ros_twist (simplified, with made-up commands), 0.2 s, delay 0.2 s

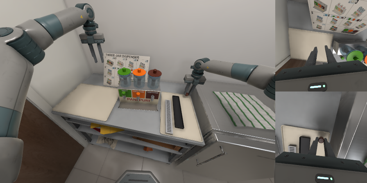R 708 -389 57, 1 0 -100, -16 -99 0, 25. L 759 296 305, 0 0 -100, 11 -99 0, 34. Base. Head 2 42. Camera 141 2 582, 74 3 -67, 4 -100 0

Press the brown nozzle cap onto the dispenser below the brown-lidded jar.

right_twist: {linear: {x: -0.101, y: 0.188, z: 0.103}, angular: {x: -0.01, y: -0.01, z: 0.05}}
right_gripper: {position: 0.000}
left_twist: {linear: {x: 0.000, y: 0.000, z: 0.000}, angular: {x: 0.00, y: 0.00, z: 0.00}}
left_gripper: {position: 0.034}
cmd_vel: {linear: {x: 0.000, y: 0.000}, angular: {z: 0.00}}
head: {pan: 0.00, tilt: 0.00}
